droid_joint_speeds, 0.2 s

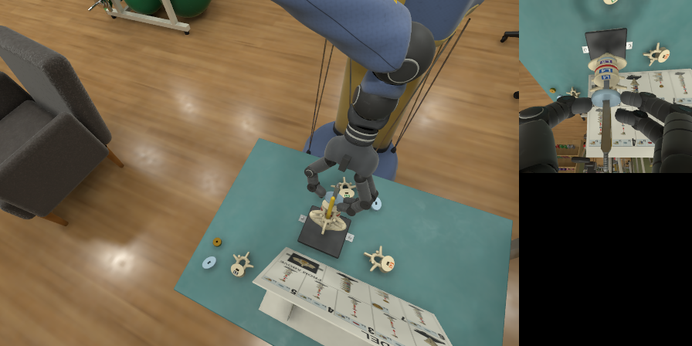R joints 108 -1 -119 117 -67 -21 115, 648 143 231, 45 2 -89, -2 100 1, 37, tips 0 -31 159, 15 31 160, -15 26 159. Torso joints 752. Base. Camera 927 216 871, -34 -36 -87, -57 81 -11

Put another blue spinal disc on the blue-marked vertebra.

[-0.13, -0.11, -0.15, -0.01, 0.00, -0.33, 0.13, 0.78, 0.000, 0.000, 0.000, 0.000, 0.000, 0.000, 0.000, 0.000, 0.000, 0.000, 0.000, 0.000, 0.00]
